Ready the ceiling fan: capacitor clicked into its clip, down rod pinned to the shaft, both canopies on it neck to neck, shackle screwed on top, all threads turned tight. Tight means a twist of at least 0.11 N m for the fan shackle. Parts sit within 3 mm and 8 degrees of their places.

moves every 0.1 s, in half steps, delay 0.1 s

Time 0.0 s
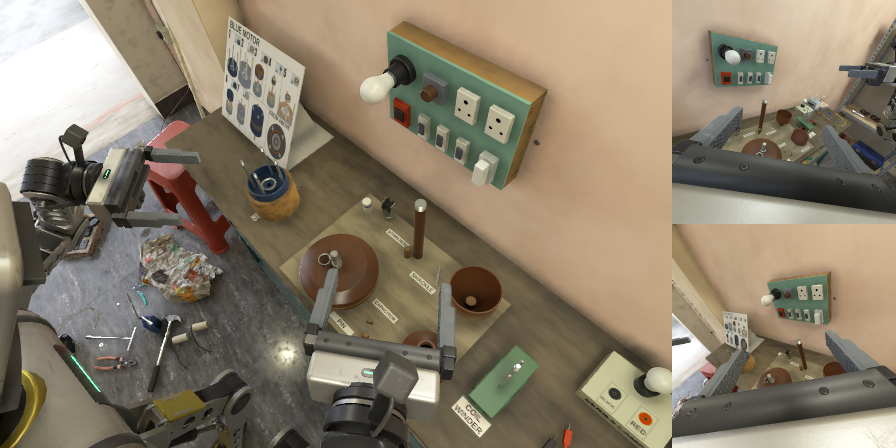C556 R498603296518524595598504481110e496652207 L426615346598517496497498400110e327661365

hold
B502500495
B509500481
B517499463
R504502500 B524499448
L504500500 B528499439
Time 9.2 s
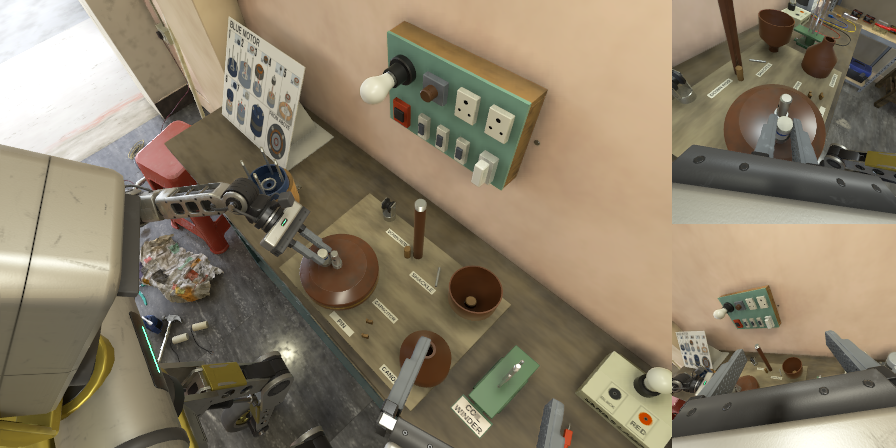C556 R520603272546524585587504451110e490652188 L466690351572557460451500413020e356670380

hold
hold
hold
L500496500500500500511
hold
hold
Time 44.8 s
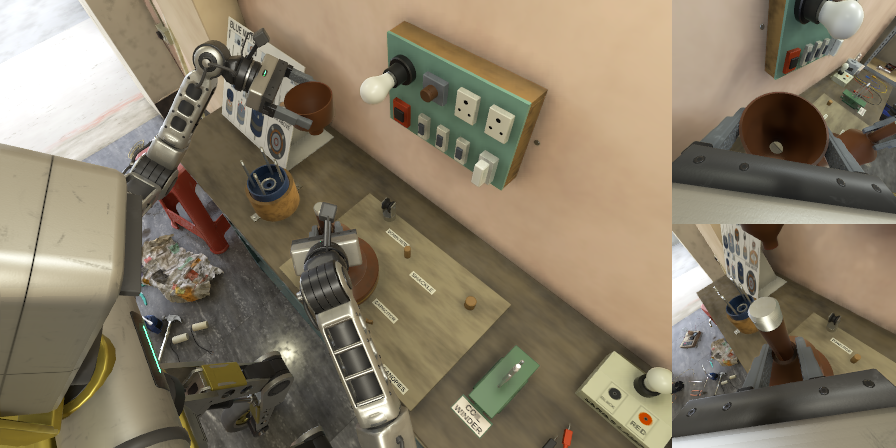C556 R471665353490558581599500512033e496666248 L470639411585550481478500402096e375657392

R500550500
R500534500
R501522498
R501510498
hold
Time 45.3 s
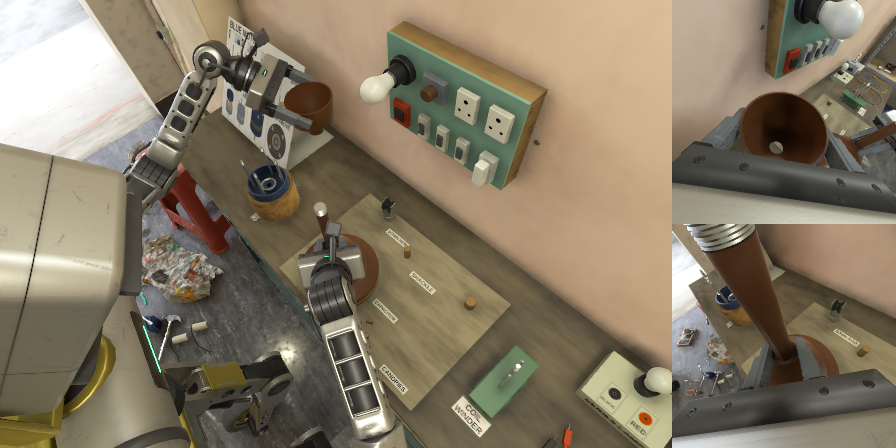C556 R471675352490558581599500512033e492672244 L470639411585550481478500402096e375657392

hold
R500500500500500500515
hold
hold
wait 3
R501490487 L501492479500504500500
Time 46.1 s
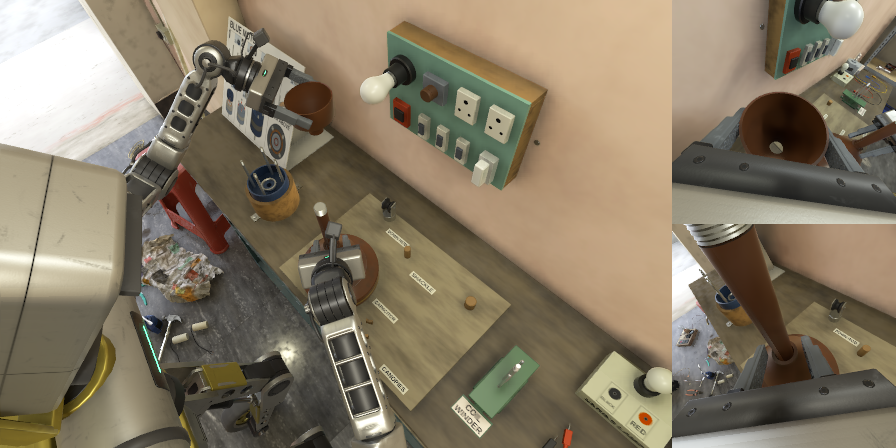C556 R471675352490558581599500512048e492672244 L470639411585550481478500402096e375657392

R503480472 L504484455500508500500
R504470458 L507472427500514500500
R507468450 L508464406500518500500
R519476441 L508460395500520500500
R533492434502500501500 L510460391500520500500
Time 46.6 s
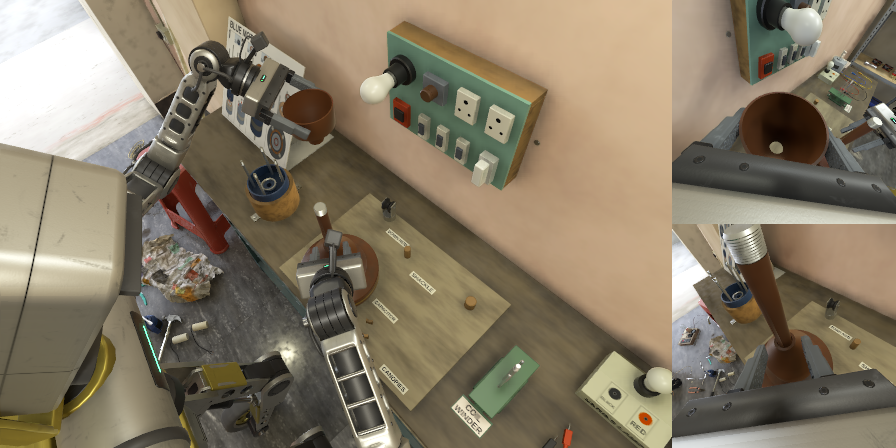C556 R472670344490558581599500512048e495670237 L471634397583550474470500405096e377656392

R546508428 L511460390500520500500e542494500
R555518426502498501500 L508462390500522500500e550492498
R557524425504498500500 L508464390500522500500
R558528428 L510468391498520499500
R551526435503500499500 L509476397498518499500
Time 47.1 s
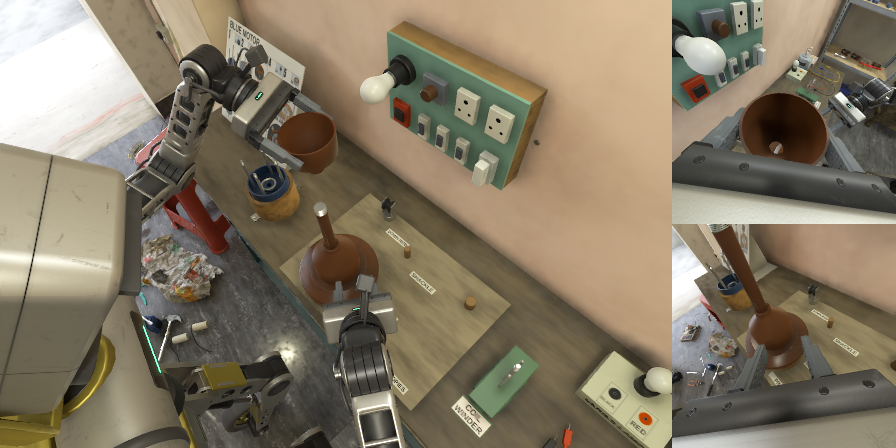C556 R485672325489556582599500513048e495666212 L473624368576550459452500412096e388654392

R545520445 L506488413500516500500
R533516461502500501500 L503504441500512500500
R522510476 L502514466500508500500
R511506490 L501512487
hold
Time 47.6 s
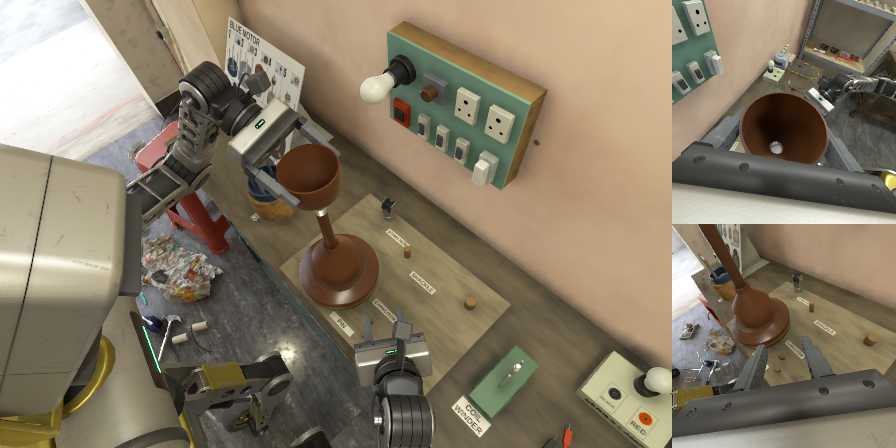C556 R495677312489554583599500513048e492659196 L475622348570550449441500419096e397653390

R500500500
hold
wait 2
L499508502
L498516503501500503500
L501518503
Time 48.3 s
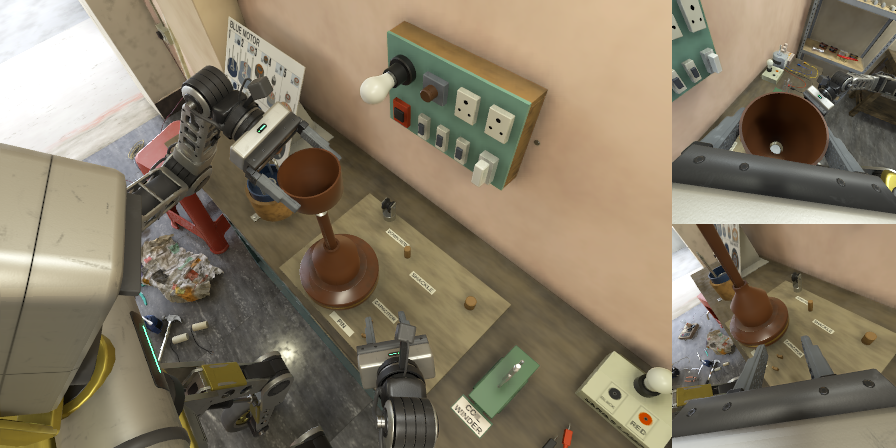C556 R496677312489554583599500513048e492659195 L475624348570550449441500419096e396654390

L500522500
L500536500
L500550500e475538487
L500568500
L500582500
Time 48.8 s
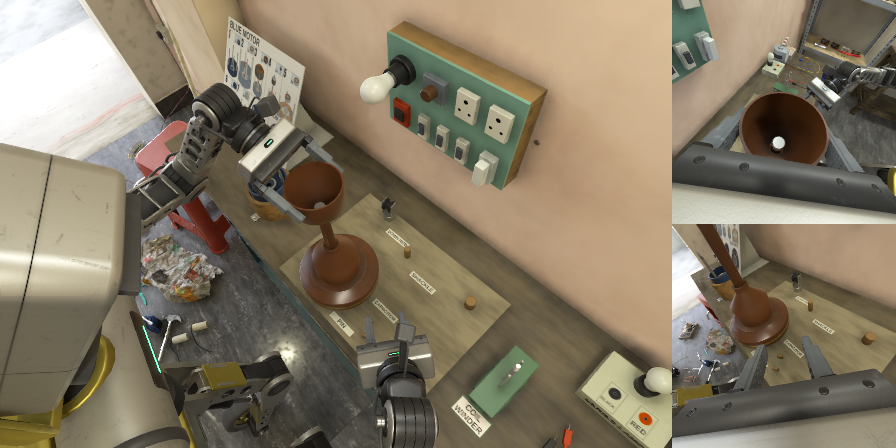C556 R496677312489554583599500513048e492659195 L475633348570551449441500419096e392659389

L498586499
L498584499
L501568498
L501550498
L500534500
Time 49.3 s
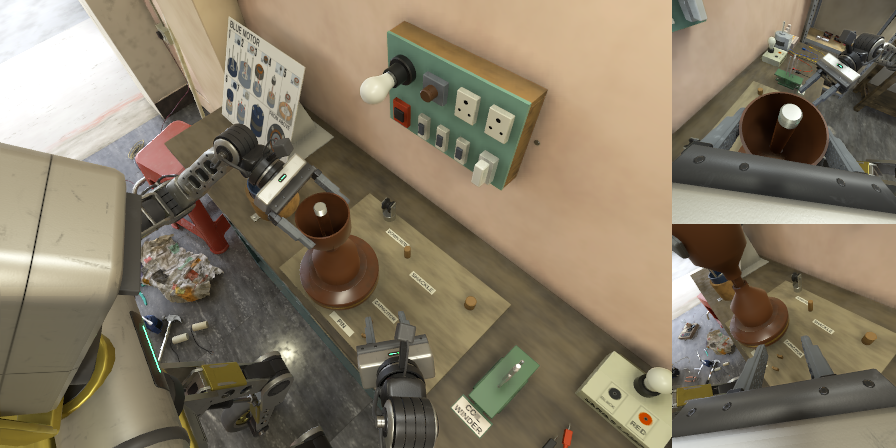C556 R496677312489554583599500513048e492659195 L475654348569551449441500419096e381670383

L499522502
L500510500
hold
hold
L500502500500500500514
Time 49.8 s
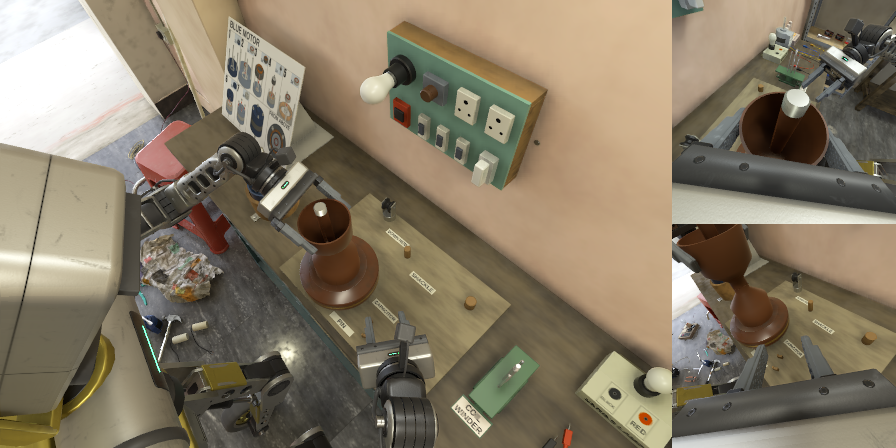C556 R495677312489554583599500513048e492659195 L475658348570551449441500419096e378672382

hold
hold
hold
hold
hold
L487490511
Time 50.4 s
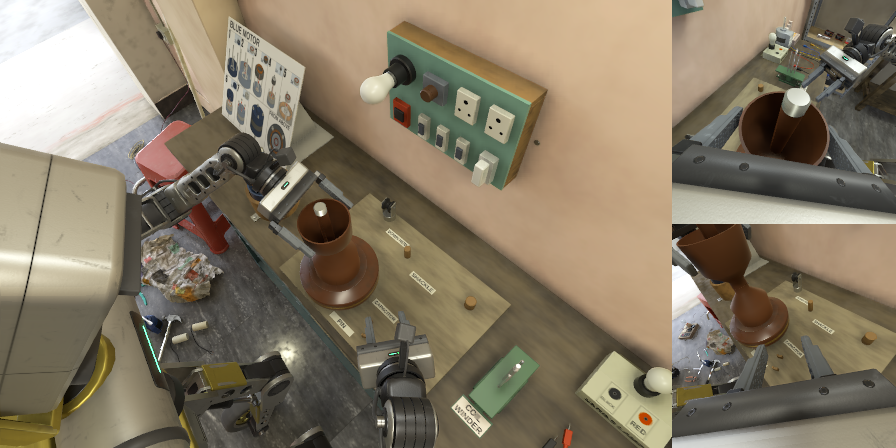C556 R496677312489554583599500513048e492659195 L475658348570551449441500419110e378672382

L470478522e481492507
L458470531
L453466535
L453464539499498502500
L460466546497496501500
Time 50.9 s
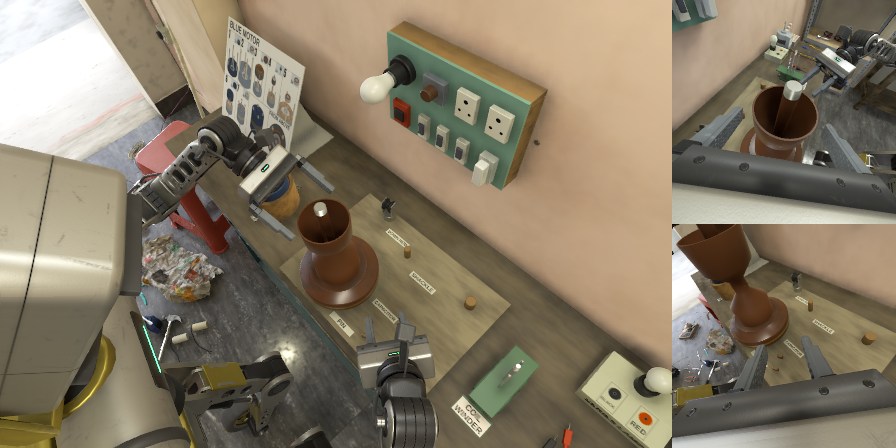C556 R496677312489554583599500513048e492659195 L465651355570551450441500419110e372669384

L483478570496486502500
L510494591495476504488
L533518592497468505500
L545542584500462504479
L551564566501460505500
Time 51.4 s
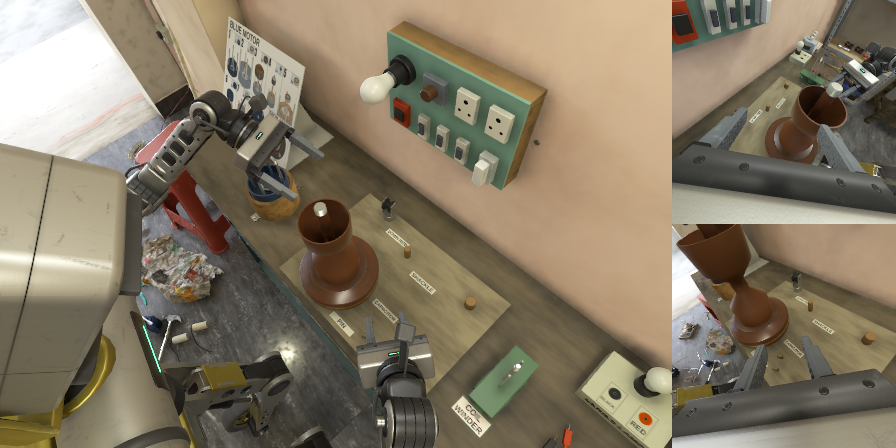C556 R496677312489554583599500513048e492659195 L466650375577552463458496409084e366665387

L554578549501460505486e512530479
L556586534502460504500e519540472
L558592524504460505488e525544466
L559596515504460505500
L560596509505460503500
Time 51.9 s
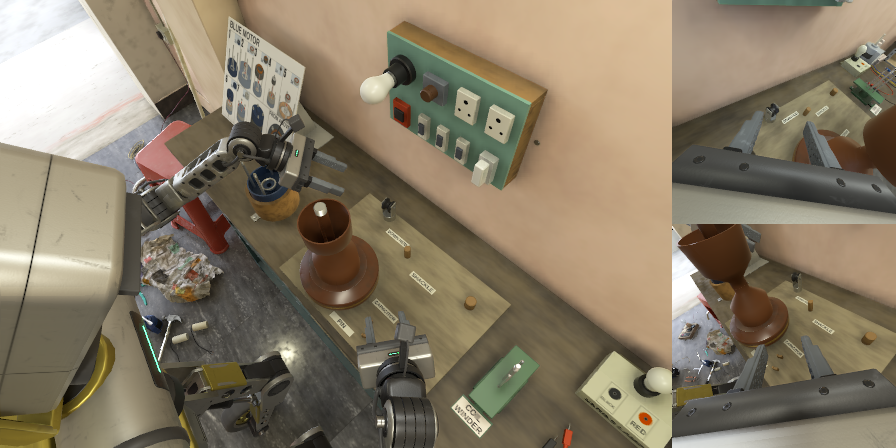C556 R496677312489554583599500513048e492659195 L481672387583556493494497400057e371672381

L557590499503464502500
L549578492503468502500
L534554490503476502500
L522532490503484499500
L510514495
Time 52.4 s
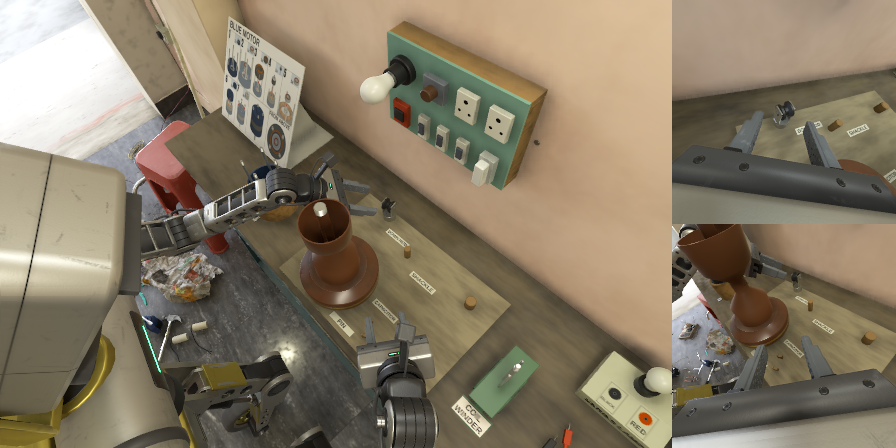C556 R496677312489554583599500513048e492659195 L493691386580558518522500402057e381683369

L504506498500498500500
hold
hold
hold
L511508502
L523518505
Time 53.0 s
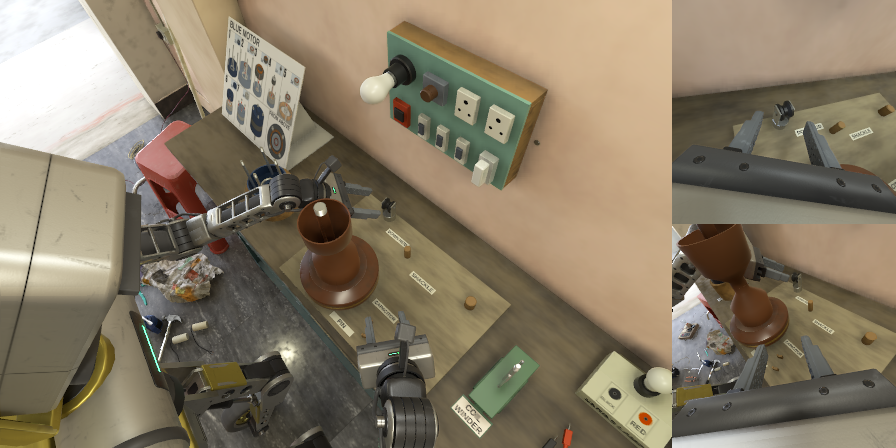C556 R496677312489554583599500513048e492659195 L494692386580557519524500403057e382685367

L531524507
L534524509
L533524508
L531522507
L525518506
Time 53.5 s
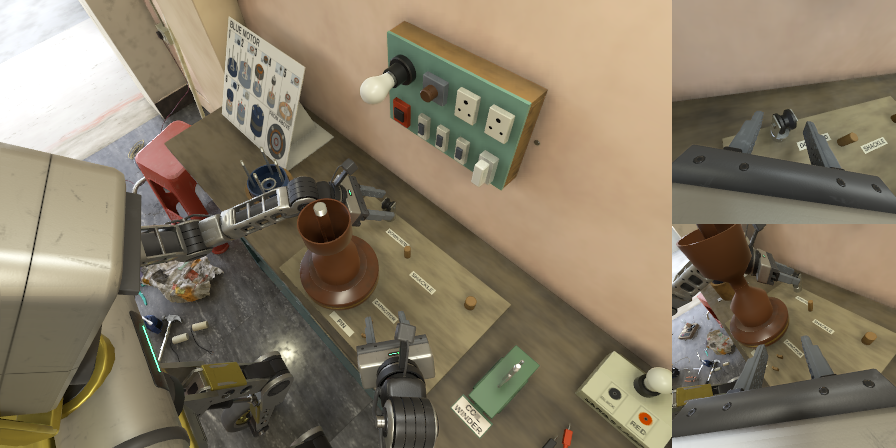C556 R496677312489554583599500513048e492659195 L502699388580557519523500403057e389685366

L518510504
L509506501
hold
hold
L499500502500500500460
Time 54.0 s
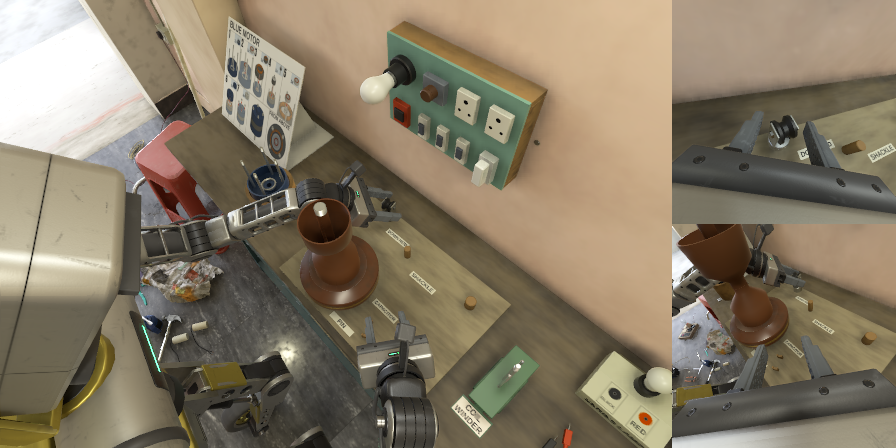C556 R496677312489554583599500513048e492659195 L506701388580557519523500403057e392684365

L499500502500500500460
L500500500500500500460
L500500500500500500490
L500500500500500500490
L500500500500500500490
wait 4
L500480500
L500456500
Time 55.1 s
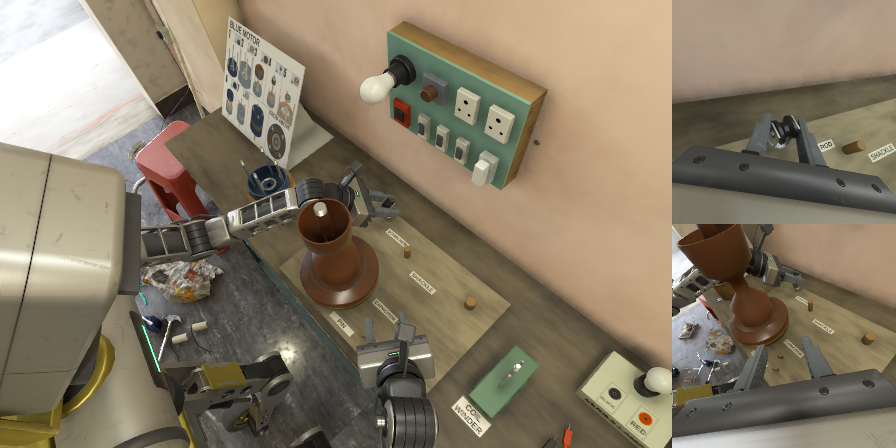C556 R496677312489554583599500513048e492659195 L506701389580557519524500403033e392684365

L502430504501502498500
L500414507500506496500
L496400507500510496500
L488392500500512496500
L482390487501512494500
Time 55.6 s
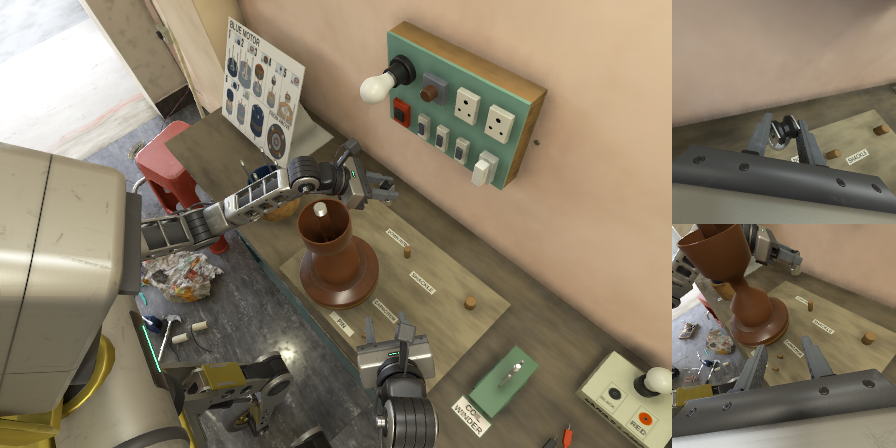C556 R496677312489554583599500513048e492659195 L505682390582556516520500402033e394679371

L476394474500510496500
L469400462501510498500e511478521
L465404453501510498500
L461410446501510498500
L458414439501512498500
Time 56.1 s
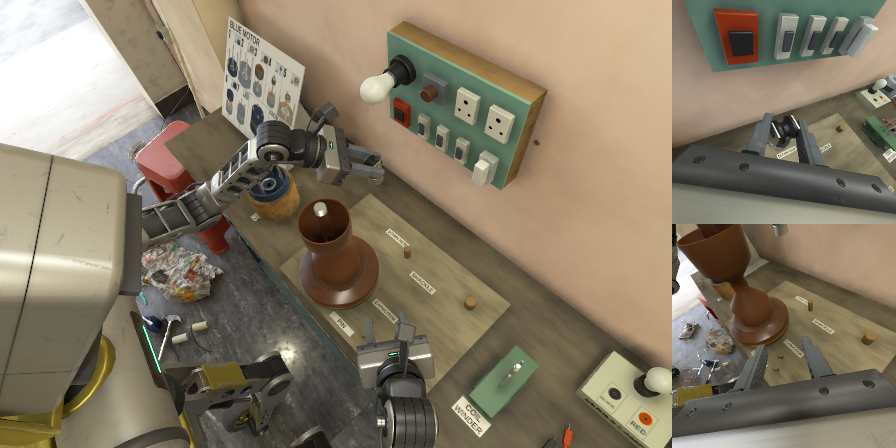C556 R496677312489554583599500513048e492659195 L498654382585553509510500400033e397672378

L456420434500512500500
L454428430502512501500
L451436426501510503500
L449446427499510502500
L453460431498510503500e519464514
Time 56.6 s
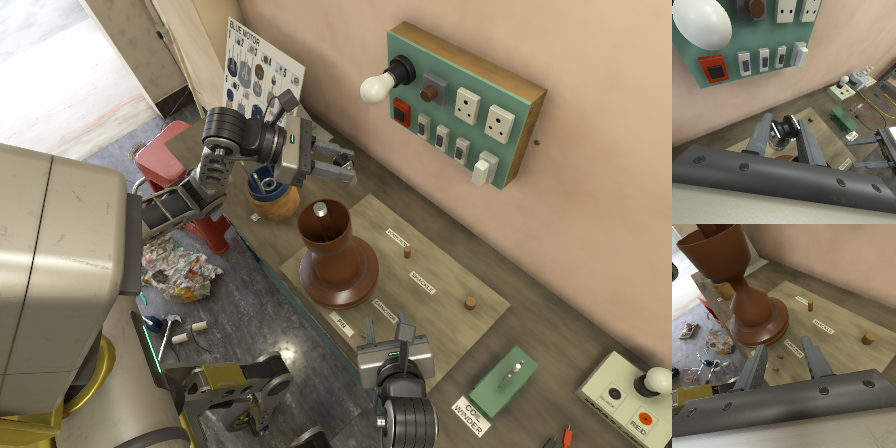C556 R496677312489554583599500513048e492659195 L486634364585553501500502400033e402664382

L459474440499508506500e506456525
L470492454498506508500e493460526
L479506469498506508500e493480515
L489508487
L498504496
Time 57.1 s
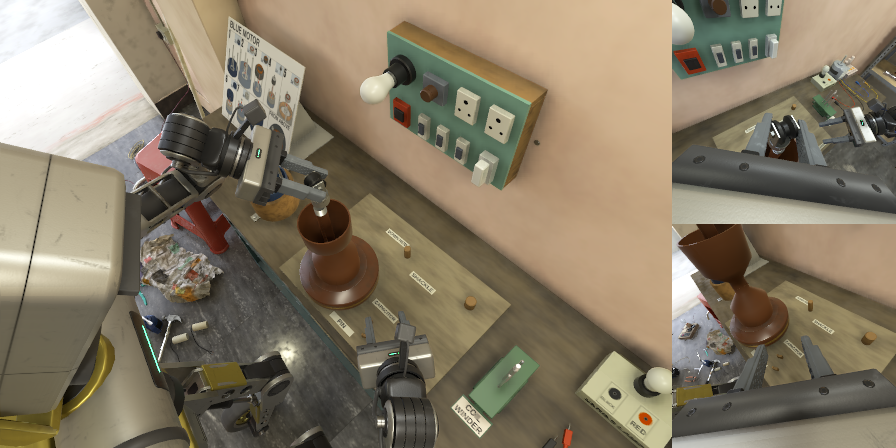C556 R496677312489554583599500513048e492659195 L476629350582557494493500400033e404655387

hold
hold
hold
L499506502
L499512502
L499514502
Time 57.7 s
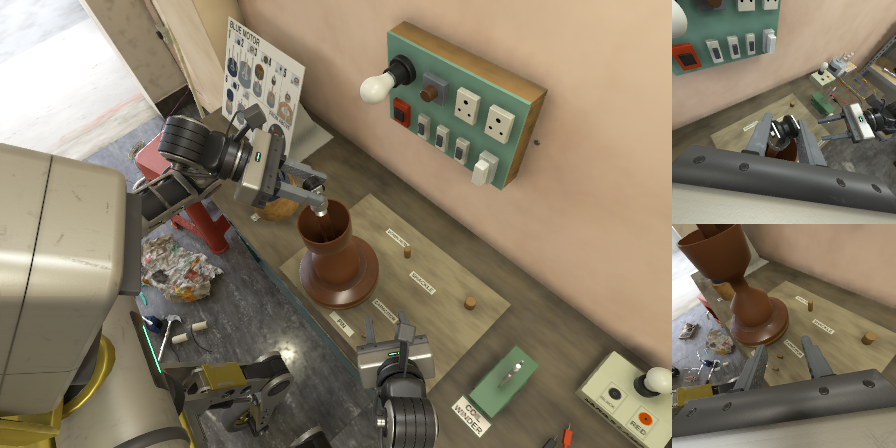C556 R496677312489554583599500513048e492659195 L475630350582558494492500400033e403656387

L500514500
L500512500
L500512500
hold
hold
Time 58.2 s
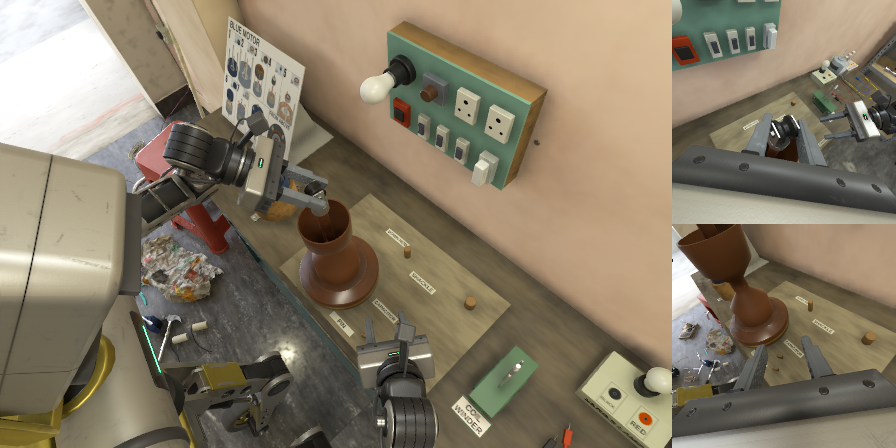C556 R496677312489554583599500513048e492659195 L475633350582557494492500400033e401658386

hold
L500502500500500500518
hold
hold
hold
L500500500501500503500
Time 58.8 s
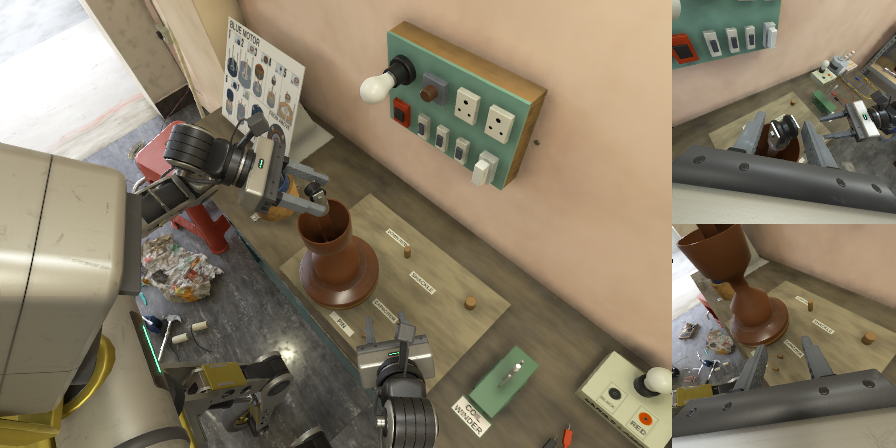C556 R496677312489554583599500513048e492659195 L475634350582557493492500400051e400659386

L500500500502500508500
L500502500502500515500
L500504500502500524500e521452515
L498504499502500532500e520436521
L496504500503500534500e523432516
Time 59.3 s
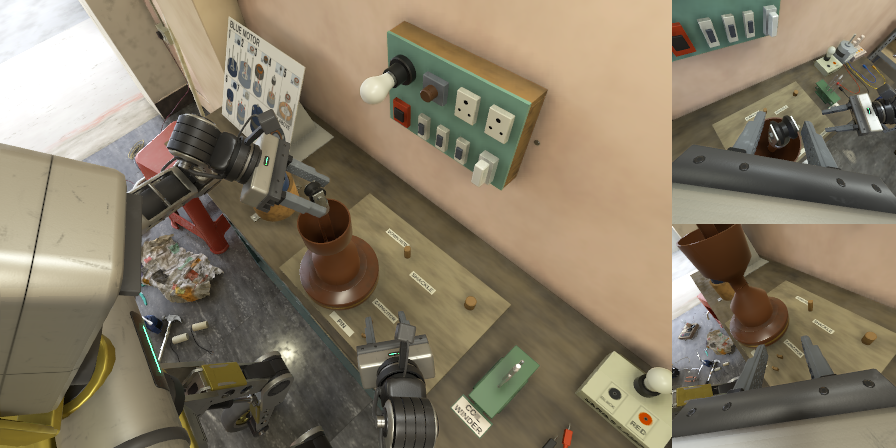C556 R496677312489554583599500513048e492659195 L475634350573569494492500400051e404653388

L496504500503500534500e525436508
L495504501503500534500e522438506
L495502501501500536500e521440504
L496502500501500536500e525440497
L496502500503500534500e521444496
